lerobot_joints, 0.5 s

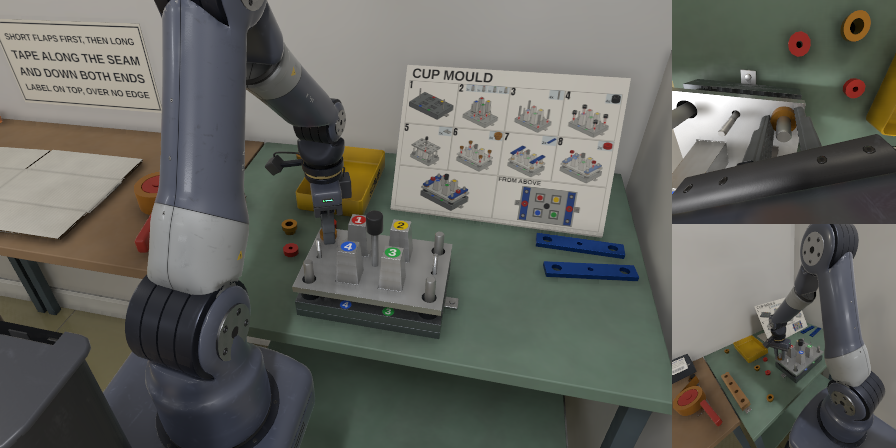R joints 7 30 104 0 45 60, 432 -47 80, 0 0 -100, 92 38 0, 29. Torso joints 526. Base. Camera -297 -297 681, 76 24 -61, 27 -96 -5
{"j1.pos": 7.2, "j2.pos": 30.4, "j3.pos": 104.4, "j4.pos": -0.1, "j5.pos": 45.3, "j6.pos": 60.3, "grip.pos": 26, "t1.pos": 526.3, "forward.pos": 0.0, "left.pos": 0.0, "turn_left.pos": 0.0}

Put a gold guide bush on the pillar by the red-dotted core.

{"j1.pos": 7.0, "j2.pos": 30.2, "j3.pos": 104.8, "j4.pos": -0.2, "j5.pos": 45.1, "j6.pos": 60.1, "grip.pos": 36, "t1.pos": 525.8, "forward.pos": 0.1, "left.pos": 0.0, "turn_left.pos": 0.0}
